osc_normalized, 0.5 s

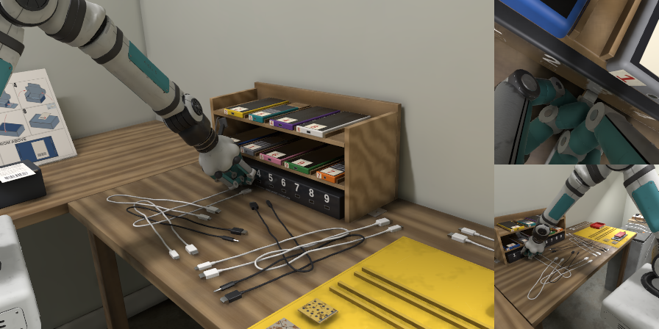R 679 205 9, 57 10 -82, -14 -97 -21, 14, tips 0 -12 133, -21 7 91, 8 16 132, 14 0 115, 10 -10 116. Base. Camera 159 -779 459, 45 82 -34, 86 -50 -7

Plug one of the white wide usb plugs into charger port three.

[0.004, 0.000, 0.009, 0.000, 0.000, 0.000, 1.00, 0.000, 0.000, 0.000, 0.000, 0.000, 0.000, 0.000, 0.000, 0.000, 0.000, 0.000, 0.000, 0.000, 0.000, 0.000, 0.000, 0.000, 0.000]
